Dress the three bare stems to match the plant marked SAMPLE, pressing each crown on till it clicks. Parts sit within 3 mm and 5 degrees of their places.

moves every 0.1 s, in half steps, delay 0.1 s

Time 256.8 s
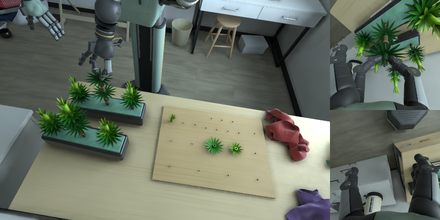C556 R376635446501600500595500467126t500425645i523574647m500574647r477574647e342555511 L452632377475593472572499431011t500516645i523412640m500487647r477412640e542548400

L504532502
L504522502
L502512501
hold
hold
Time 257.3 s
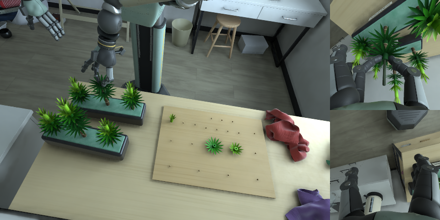C556 R376635447501600500595500467126t500425645i523574647m500574647r477574647e342555511 L452639377475593472572499431011t500515645i523412640m500487647r477412640e542551398

L504498502
hold
Lt500498499m500505498
Lt500499500m500502500
L502496501t500501500m500499500
hold
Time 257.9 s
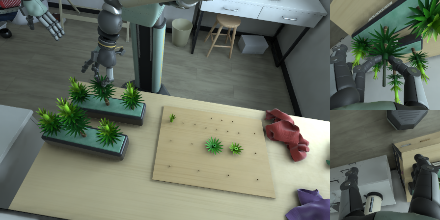C556 R376635447501600500595500467126t500425645i523574647m500574647r477574647e342555511 L452639377475593472572499431012t500516645i523412640m500486647r477412640e542551398

L504494502t500501500m500499500
L507488505t500502500e501488507
L509478510t500503500m500497500
L519476521t500504500m500496499
L535478530t500500499i500495497m500498499r500495497
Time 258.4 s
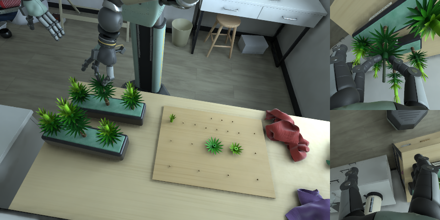C556 R376635446501600500595500468126t500425645i523574647m500574647r477574647e342555511 L453635378475592472572499431017t500518645i523412640m500484647r477412640e544548400

L560480543t500501500i500491494m500498500r500490494
L582486553500498500500i500490493r500489492
L604494547503494499500i500491493r500491493e593506531
L623502533505492498500i500493495r500494495e608518538
L630514512506490496500i500495496e614538538
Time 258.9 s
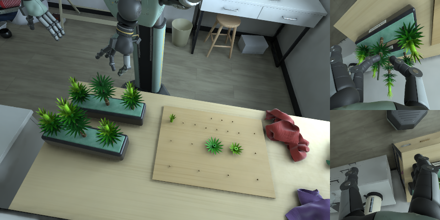C556 R376635447501600500595499468126t500425645i523574647m500574647r477574647e342556511 L474632389475593471574499433020t500519645i523401632m500481647r477401632e567549407

L631524493509488495500r500498498e608554538
L626534476509488495500r500499499e599564538
L621538463509486495500
L616544452507486494500
L612546446507486494500
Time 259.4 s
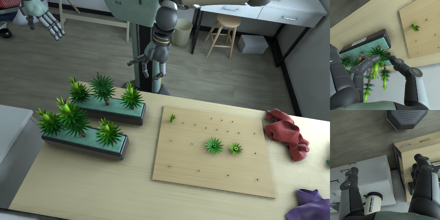C556 R377635446501600500595500467126t500425645i523574647m500574647r477574647e342555511 L507640384481595476581501442020t500519645i523398629m500481647r477398629e593567418

L609550440507486494500
L604550436507486494500e531540524
L604552431507486494500
L598552429505486493500
L596554428505486493500
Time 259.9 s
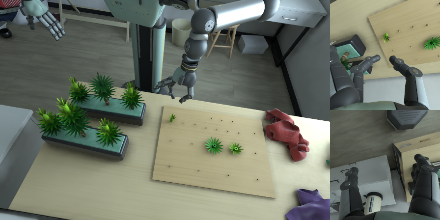C556 R377635446500600500595500467126t500425645i523574647m500574647r477574647e342556511 L535654366488597481588502452020t500519645i523398629m500481647r477398629e602579424

L595554425507486494500
L591554426506486496500
L590556423504488495500
L589558425502490494500
L582556431500494496500e476522466
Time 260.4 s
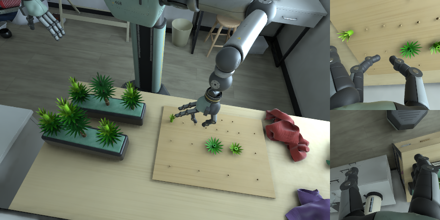C556 R377635446500600500595500468126t500425645i523574647m500574647r477574647e342556511 L560670346493599487593501463020t500519645i523398629m500481647r477398629e598582418

L572548444499496497500
L559540458
L537524475
L523516488
L509506495
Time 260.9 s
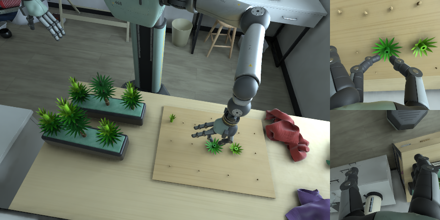C556 R377635446500600500595500468126t500425645i523574647m500574647r477574647e342556511 L576681334495599487594500465020t500519645i523398629m500481647r477398629e594587412

hold
hold
hold
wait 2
L497496503
hold
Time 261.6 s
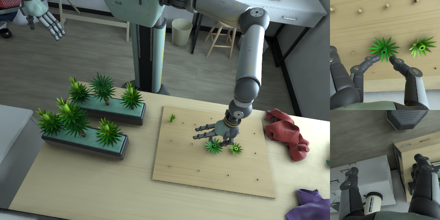C556 R377635446500600500595500467126t500425645i523574647m500574647r477574647e342556511 L577682333495599487594500465020t500519645i523398629m500481647r477398629e594587412

L497498503
hold
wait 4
L498504504
L498512504
L498522504
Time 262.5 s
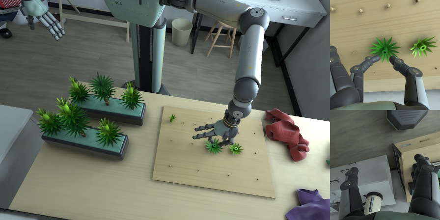C556 R377635446500600500595500467126t500425645i523574647m500574647r477574647e342556511 L576683334495599487594500465020t500519645i523398629m500481647r477398629e594587412

L499528502502502501500t500499500m500502499
L499524502t500496501m500506500
L499514502t500496500
L501504503t500495500
L500500504t500499500m500506500
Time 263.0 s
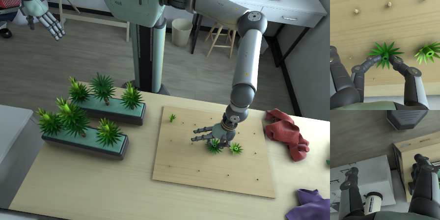C556 R377635446500600500595500467126t500425645i523574647m500574647r477574647e342556511 L576688333495599488593500464013t500517645i523398629m500486647r477398629e593589411

Lt500498499m500505498
Lt500495498i500503503m500510496r500503503
Lt500491497i500506505m500513494r500506505
hold
L501498503t500491497i500506505m500513495r500506505
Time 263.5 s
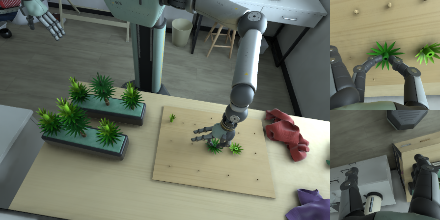C556 R377635446500600500595500467126t500425645i523574647m500574647r477574647e342556511 L576689334495599488593500464011t500516645i523401632m500487647r477401632e593589411

L502488501498498499500i500506505r500506505
L500476500i500507505r500507505
L483466504m500513494r500507505
L463458506
L437448505i500505503r500504503
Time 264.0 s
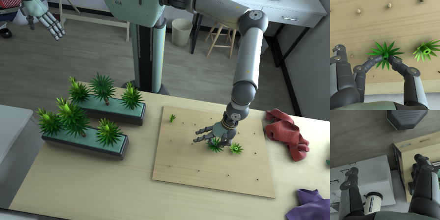C556 R377635446500600500595500467126t500425645i523574647m500574647r477574647e342556511 L574684334495599487594500465010t500515645i523410639m500487647r477410639e594587412

L417438506i500506503
L401428508i500506503r500501501
L394422509i500505503r500499499
L392420513500498500500i500505502e463458475
L394422513e456450475
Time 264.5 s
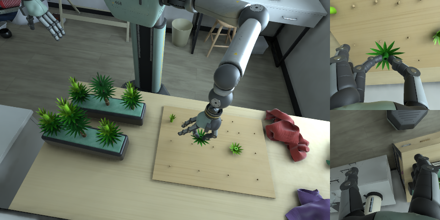C556 R377635446500600500595500467126t500425645i523574647m500574647r477574647e342556511 L550666335496599486594499465010t500515645i523417643m500487646r477414642e588579408

L395422516e448446473
L394422518i500502501e442438477
L395420520e438434482
L394420524e432428486
L395424527500498500500e430428492
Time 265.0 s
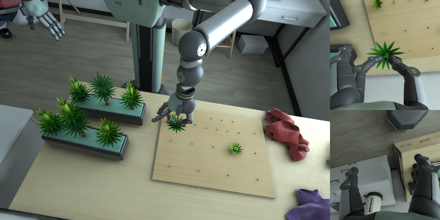C556 R377635446500600500595500467126t500425645i523574647m500574647r477574647e342556511 L521645340496599486594499466010t500515645i523422645m500487646r477416643e573562403

L394424529e425430496
L396428534e423436502
L395430537e418436508
L392436543e418446508
L391442547499498502500e416448514
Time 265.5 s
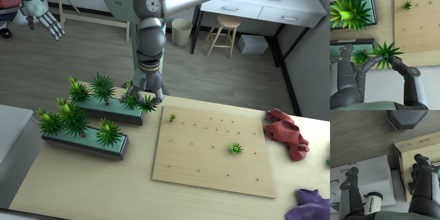C556 R376635446500600500595500467126t500425645i523574647m500574647r477574647e342556511 L493626349497599486595498467010t500515645i523422645m500487646r477416643e552544405

L392452554e417454516
L394460559e420468514
L395472566e420470518
L405486568502500501500e429474519
L423494567e444484513
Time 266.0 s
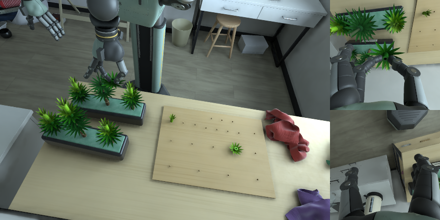C556 R376635446500600500595500467126t500425645i523574647m500574647r477574647e342555511 L463615365497599485595498469010t500515645i523422645m500487646r477416643e531534410

L447500558
L467502542
L483500525
L494498513
hold
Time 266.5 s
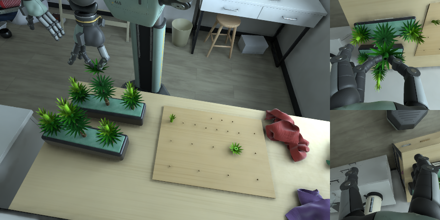C556 R376635446500600500595500468126t500425645i523574647m500574647r477574647e342555511 L451615376497599486595499469010t500515645i523422645m500487646r477416643e525533411

hold
hold
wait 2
L506500502
hold
L506500501
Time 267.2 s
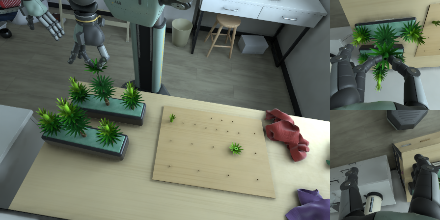C556 R376635447501600500595500467126t500425645i523574647m500574647r477574647e342555511 L452615376496599486595499468010t500515645i523422645m500487646r477416643e526533411

hold
L504498502
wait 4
L502500501
L499504502503500499500
L499506502505500498500
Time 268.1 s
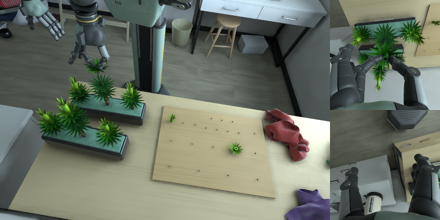C556 R376635447501600500595500467126t500425645i523574647m500574647r477574647e342555511 L452616376496599486595499468010t500515645i523422645m500487646r477416643e525533411

L499508502505500498500
L502508501505500498500
L504508502
L504508502
L504508502
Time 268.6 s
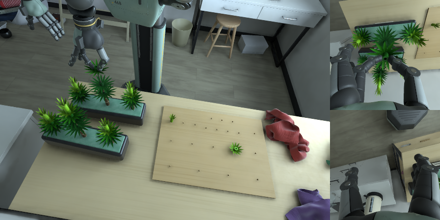C556 R376635446501600500595500467126t500425645i523574647m500574647r477574647e342555511 L451618376498599490595498468010t500515645i523422645m500487646r477416643e523535410

L504508502
L502508501
L502506501
hold
hold
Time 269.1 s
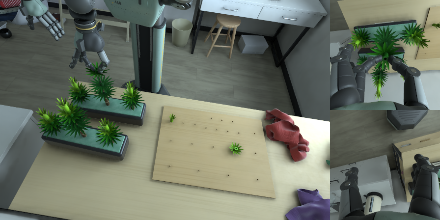C556 R376635446501600500595500468126t500425645i523574647m500574647r477574647e342555511 L451620376498599490595498468010t500515645i523422645m500487646r477416643e523536409

hold
L503506503
L503518503
L504532502497500501500
L504538502495500502500
L503538503495500502500
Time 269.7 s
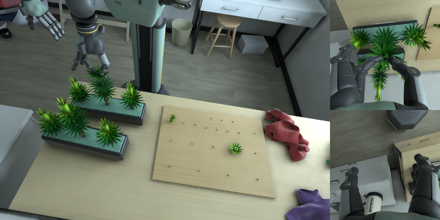C556 R376635446501600500595500467126t500425645i523574647m500574647r477574647e342555511 L451625376498599489595498468010t500515645i523422645m500487646r477416643e524538407

L504532502e499512491
L504522502
L504512502
L503504503499500502500
L504500502
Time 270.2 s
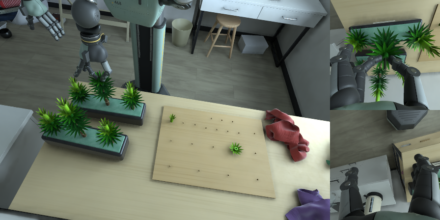C556 R376635447501600500595500467126t500425645i523574647m500574647r477574647e342556511 L451632376497599487595498468010t500515645i523422645m500487646r477416643e524540405

hold
hold
Lt500494498m500510496r500497498
L502496501t500498499m500504499r500499499
Lt500501500m500499500r500499500
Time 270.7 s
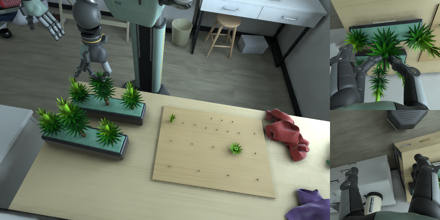C556 R376635447501600500595500467126t500425645i523574647m500574647r477574647e342555511 L451632376497599487595499468011t500515645i523422645m500487647r477416643e524540405

L503494503
L504488506t500501500r500498499
L506480511t500501500m500500499
L516476524t500504500i500495498m500497500r500496498
L528478536t500502500m500498500
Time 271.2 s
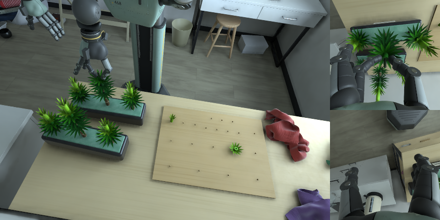C556 R376635446501600500595500467126t500425645i523574647m500574647r477574647e342556511 L452629379497599487595499468015t500517645i523421645m500485646r477415642e526539406

L550480552t500505500i500489494m500495500r500492495
L572486561t500501500i500487492m500498500r500491493e570484515
L596494556t500504500i500487491m500496500r500487490e591490517
L614502544t500501500i500487491m500498500e608504518
L624512525t500505500i500490493m500495500r500492494e617520517
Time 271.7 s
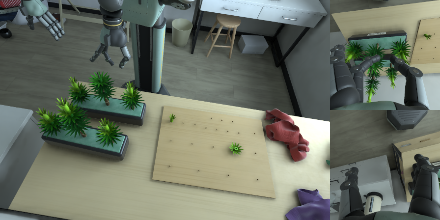C556 R376635447501600500595499467126t500425645i523574647m500574647r477574647e342556511 L473626392496599486595499468024t500521645i523404635m500480647r477406637e549536410

L631522504501502498500t500501500m500499500r500494495e618534518
L627528487t500504500i500497497m500496500e614544518
L626532476501502498500t500502500m500499500r500496497e611554521
L622536465t500505500m500496500e603562525
L618540459500502500500t500501500m500499500r500496496e591568526
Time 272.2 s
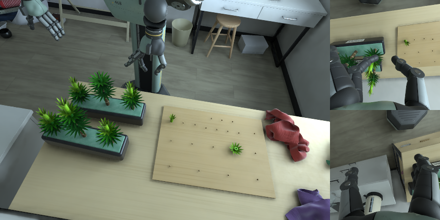C556 R377635446501600500595500467126t500425645i523574647m500574647r477574647e342556511 L507634388496599487594499467031t500525645i523398629m500476647r477401632e580549416

L618542453t500504500m500496500r500497497e582570531
L616542448499502497500t500507500m500493500
L611542443499502497500t500510500m500490500
L609544440t500512500m500489500r500499499
L607546437t500512500m500489500
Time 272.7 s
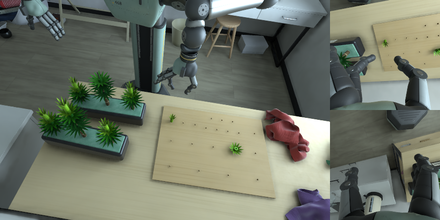C556 R377635446501600500595500467126t500425645i523574647m500574647r477574647e342556511 L537646373495599487593500465050t500534645i523398629m500467647r477398629e600569424

L608546435499502497500t500510500m500491500e527544518
L606546435
L605546432498502499500
L605550432e504532495
L604550429e495528482
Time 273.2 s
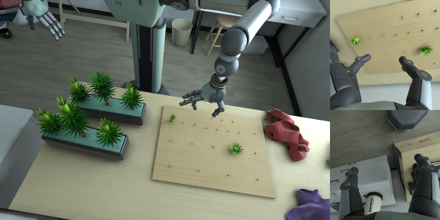C556 R377635446500600500595500467126t500425645i523574647m500574647r477574647e342556511 L565659355494599488593501463068t500544645i523398629m500458647r477398629e605580427

L602550430497502497500e487518475
L597548431e479510467
L596548433e472516458
L590546437e465520450
L579544447
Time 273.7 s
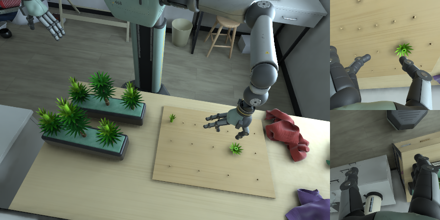C556 R377635446500600500595500468126t500425645i523574647m500574647r477574647e342555511 L591674337495599488592501462068t500544645i523398629m500458647r477398629e599585418

L561534459
L540522474
L523512486
L511504496
hold
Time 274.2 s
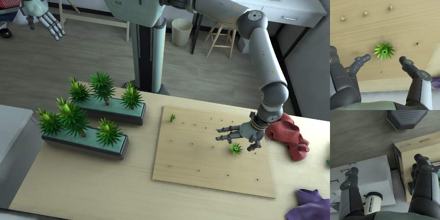C556 R377635446500600500595500468126t500425645i523574647m500574647r477574647e342555511 L602680331495599488592500462068t500544645i523398629m500458647r477398629e592588411

hold
hold
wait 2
L495496502
hold
hold
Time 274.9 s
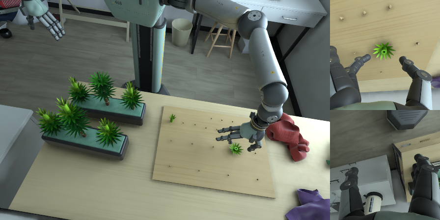C556 R377635446500600500595500467126t500425645i523574647m500574647r477574647e342555511 L601680330495599487592500462068t500544645i523398629m500458647r477398629e593588411

hold
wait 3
L497506503
L495516502500502500500
L497526503
L499532502t500498500m500502500
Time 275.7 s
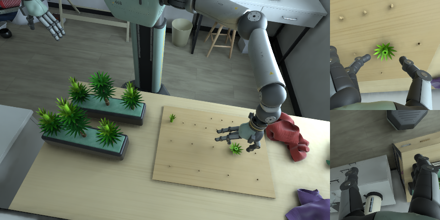C556 R377635446500600500595500467126t500425645i523574647m500574647r477574647e342555511 L601683330495599487592500461068t500544645i523398629m500458647r477398629e592590410

L499526502t500495500m500505500
L499514502t500492500m500508500
L498504504t500489500m500511500
L498500504t500492500m500507500
Lt500497499i500502502m500505499r500502502
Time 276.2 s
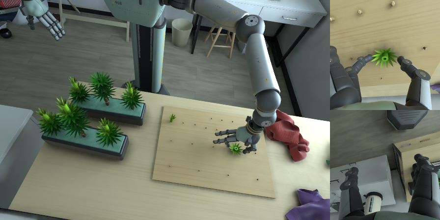C556 R377635446500600500595500467126t500425645i523574647m500574647r477574647e342555511 L601688330495599487592500461052t500536645i523398629m500467647r477398629e592592409

Lt500497499i500504504m500504499r500504504
Lt500497499i500505505m500505499r500505504
Li500505504r500506505
Li500502502r500503503
Li500501501r500504503
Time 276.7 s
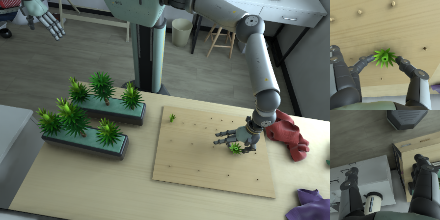C556 R377635446500600500595500467126t500425645i523574647m500574647r477574647e342555511 L601688330495599487592500461048t500534645i523403634m500469646r477403634e592592409

L499496502i500502501r500502501
L499488502499500502500i500501500r500500499
L497476501e503502499
L483468504i500502502e509500504
L465466507
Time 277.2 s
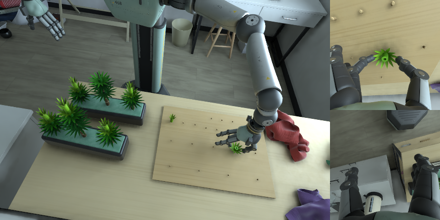C556 R377635446500600500595500467126t500425645i523574647m500574647r477574647e342556511 L600685330494599487592500461048t500534645i523404634m500469646r477408638e593591411

L440456507
L420448509i500499499
L402442510
L393438511e494474498
L388436513e485468489
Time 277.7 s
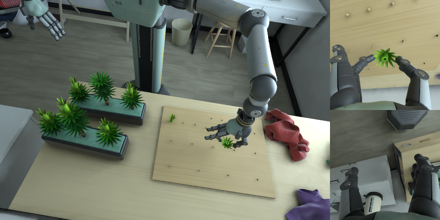C556 R377635446500600500595500467126t500425645i523574647m500574647r477574647e342555511 L580673332494599487592500461048t500534645i523407637m500469646r477408638e595586413

L385434514500498500500e480468485
L387434515e473458482
L389436515e464448478
L388436517502498501500e459446478
L387436519e452448475
